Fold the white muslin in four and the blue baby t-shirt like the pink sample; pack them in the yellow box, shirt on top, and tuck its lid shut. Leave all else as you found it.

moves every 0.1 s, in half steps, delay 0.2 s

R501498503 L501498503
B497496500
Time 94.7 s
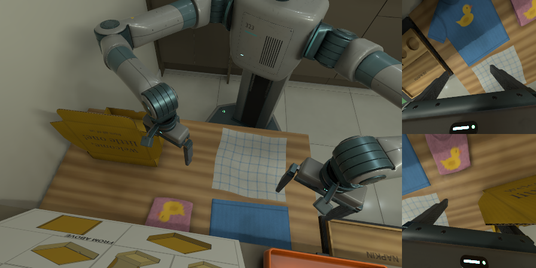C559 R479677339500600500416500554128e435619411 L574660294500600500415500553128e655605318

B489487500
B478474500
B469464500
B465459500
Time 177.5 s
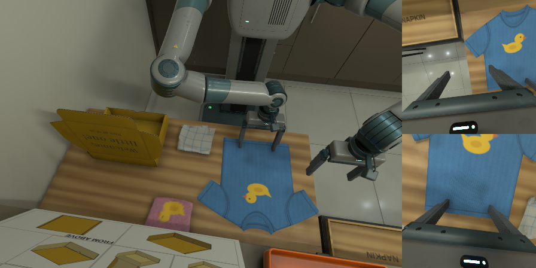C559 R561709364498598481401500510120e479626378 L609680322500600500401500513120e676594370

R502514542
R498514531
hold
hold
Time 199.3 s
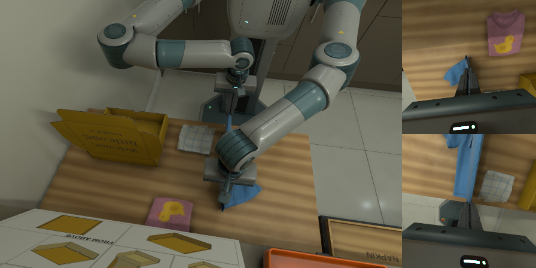C559 R531677382500600499401500511003e447607389 L522677306500600500401500511004e586602364

hold
R503498502
hold
hold
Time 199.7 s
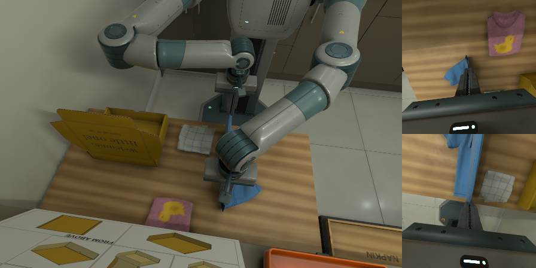C559 R531677382500600499401500511003e448607389 L523677306500600500401500511004e586601364

R509502500502500505500 L510502503502502505500
R517504498501502510500 L517506503500502512500
R527508497503502515500 L525510500502502517500
R534510496504502518500 L530512501503502520500
R534514496503502520500 L530512501503502520500
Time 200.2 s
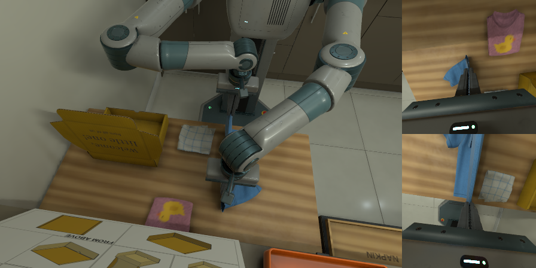C559 R533678381496600500401496512003e452607386 L524678306495600500401495512004e593602362

R533514498503502520500 L527514501504502518500
R529516498503502520500 L525516500503502520500
R528518500502500522500 L522516501503502523500
R525520500501500523500 L525518500502500524500
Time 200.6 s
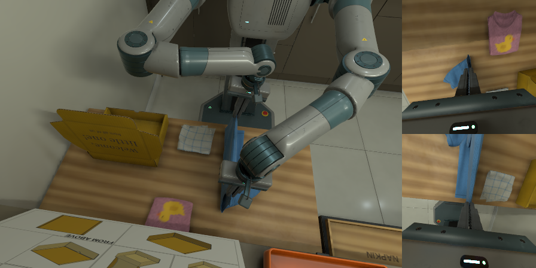C559 R538680380485599503402484513003e465607380 L528680306485599502402485513004e605604359

R525520500502500524500e584500474 L523520499504500525500
R523522499502500524500e583484475 L523522499504500525500
R522522498502500524500e585474479 L523524499504500525500e562536500
R521524500502500524500e586478482 L522524501502500524500e559540501
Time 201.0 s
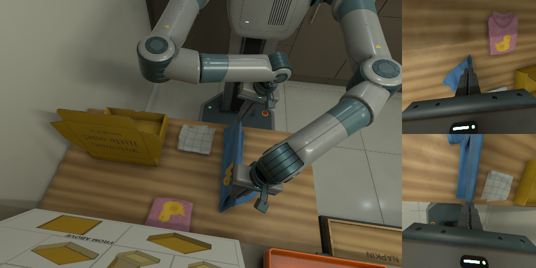C559 R542684380472596504405471513003e478607375 L532684305472596504405471513004e616609357

R521524500502500524500e589480481 L522524498501500526500e557544505
R521526500502500524500e592480488 L521526500504500525500e551550508
R519526499502500524500e591488489 L521526500503500527500
R521526500502500524500 L521524500502500524500
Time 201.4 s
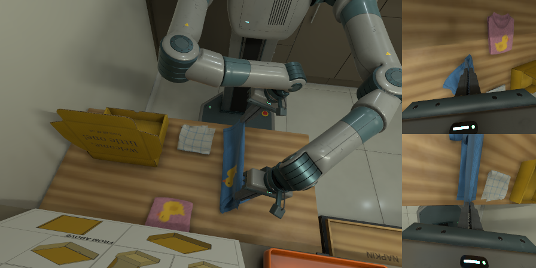C559 R545688380460592506409460512003e489604373 L535688305460592505409460513004e625614357

R521524500503500523500e587502496 L521522500502500524500
R521522500503500520500e583500499 L522522498502500522500
R520522497502500517500e580498501 L523524499503500520500
R522522498501500514500 L522522498502500517500
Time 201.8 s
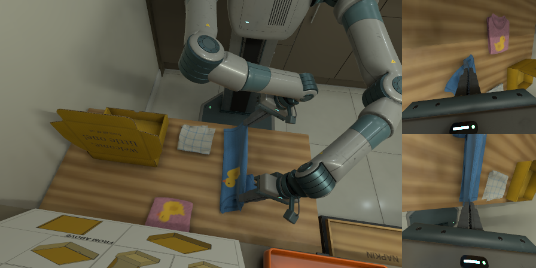C559 R549693379447584507416446511003e507602371 L539693304447584507416446512003e635623359

R522524498501500514500 L523522499503500515500
R521522500501498514500 L521522500501500514500
R521522500501498514500 L521522500501500514500
R523520499501498514500 L521520500501500514500
